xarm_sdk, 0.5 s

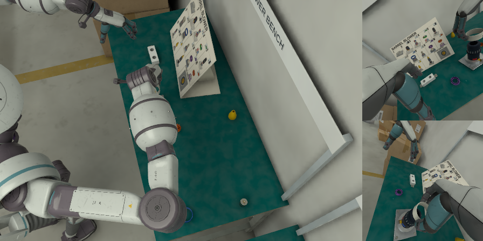R 692 -91 184, 0 -1 -100, 81 59 -1, 50, tips 22 21 153, 30 92 155, 5 92 155. L 732 217 194, -1 0 -100, -89 46 1, 119, tips 21 14 152, 30 -128 154, 6 -130 155. Base. Camera 330 -762 1340, 28 36 -89, 78 -63 -2
right.set_servo_cartesian([692.2, -91.4, 184.2, -179.7, 0.3, 126.3])
right.set_gripper_position(358)
right.move_thumb(21.6, 21.4, 153.3)
right.move_index(30.1, 91.8, 154.5)
right.move_middle(5.5, 92.1, 154.7)
left.set_servo_cartesian([732.0, 216.5, 194.1, 179.6, -0.1, -117.1])
left.set_gripper_position(850)
left.move_thumb(21.1, 13.6, 151.9)
left.move_index(29.9, -128.3, 154.0)
left.move_middle(6.0, -130.0, 154.5)
base.move(0.0, 0.0, 0.0)

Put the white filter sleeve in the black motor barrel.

right.set_servo_cartesian([693.9, -87.1, 167.7, -180.2, 0.2, 126.3])
right.set_gripper_position(254)
right.move_thumb(22.5, 36.3, 151.3)
right.move_index(29.8, 81.3, 152.8)
right.move_middle(5.7, 86.9, 153.7)
left.set_servo_cartesian([731.7, 215.8, 195.0, 179.6, -0.1, -117.2])
left.move_thumb(21.1, 13.2, 152.1)
left.move_index(29.6, -129.2, 153.5)
left.move_middle(6.2, -130.1, 154.4)
base.move(0.0, -0.1, 0.0)
